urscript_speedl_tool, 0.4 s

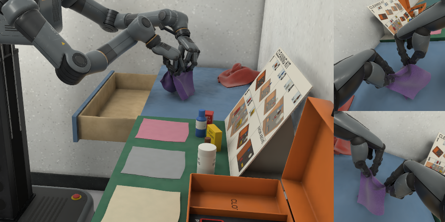R 43 427 1545, 17 96 21, 93 -8 -37, 0, tips 15 40 123, 24 53 126, 6 56 121, -14 43 57. L 85 426 1602, -14 96 -22, -67 7 74, 1, tips 17 -38 123, 24 -53 126, 6 -57 122, -14 -43 57. Base. Camera 1336, 1 36 93, 100 -3 0

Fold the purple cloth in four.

speedl(in_tool([0.041, 0.077, -0.026, -0.02, 0.04, -0.69]), a=5) # right
rq_move(255) # right
set_thumb([0.000, 0.000, 0.000]) # right
set_index([0.000, 0.000, 0.000]) # right
set_middle([0.000, 0.000, 0.000]) # right
set_ring([0.000, 0.000, 0.000]) # right
speedl(in_tool([-0.034, -0.015, -0.050, 0.35, -0.13, -0.59]), a=5) # left
rq_move(255) # left
set_thumb([0.000, 0.000, 0.000]) # left
set_index([0.000, 0.000, 0.000]) # left
set_middle([0.000, 0.003, -0.001]) # left
set_ring([0.000, 0.000, 0.000]) # left
set_base([0.000, 0.000, 0.000])
